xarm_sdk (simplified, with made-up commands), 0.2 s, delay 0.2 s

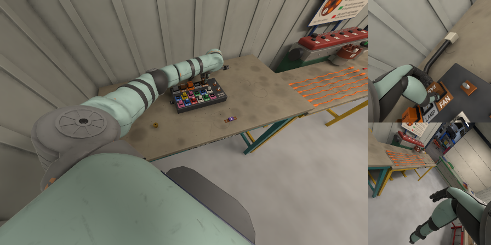R 356 -472 358, 0 0 -100, 91 -42 0, 81, tips 13 -10 103, 18 89 104, 3 90 105. L 652 313 66, 0 0 -100, -62 -78 0, 17, tips 13 -23 104, 18 -52 105, 6 -53 105. Base. Camera 78 41 555, 43 33 -84, 57 -82 -3
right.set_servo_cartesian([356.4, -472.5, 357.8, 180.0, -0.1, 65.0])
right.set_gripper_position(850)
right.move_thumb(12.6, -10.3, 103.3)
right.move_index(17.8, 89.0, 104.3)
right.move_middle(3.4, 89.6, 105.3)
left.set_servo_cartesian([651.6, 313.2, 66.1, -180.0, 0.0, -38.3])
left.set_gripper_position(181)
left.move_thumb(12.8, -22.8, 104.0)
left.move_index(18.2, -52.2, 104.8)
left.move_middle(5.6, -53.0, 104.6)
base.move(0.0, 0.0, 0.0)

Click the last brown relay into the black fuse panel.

right.set_servo_cartesian([356.5, -472.7, 357.9, 179.9, -0.1, 65.0])
left.set_servo_cartesian([652.2, 313.3, 64.8, -180.0, 0.0, -38.4])
left.set_gripper_position(179)
left.move_thumb(13.0, -21.7, 104.1)
left.move_index(18.1, -53.1, 105.1)
left.move_middle(6.3, -53.9, 104.9)
base.move(0.1, 0.0, 0.0)
